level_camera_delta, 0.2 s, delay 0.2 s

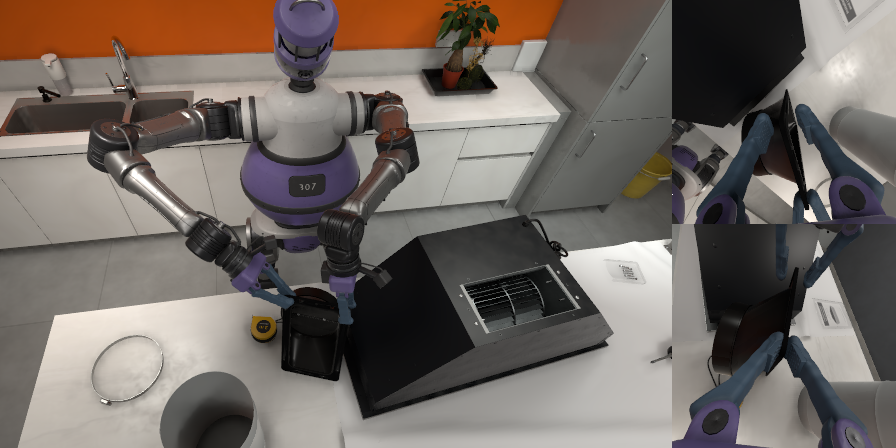R -57 783 442, 77 57 -30, -18 -25 -95, 2. L 73 779 418, 13 95 -28, -19 -25 -95, 30. Camera 1034, 5 76 64, 100 -6 0

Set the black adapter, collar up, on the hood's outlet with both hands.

R500501500500500500498 L488442514487496502500
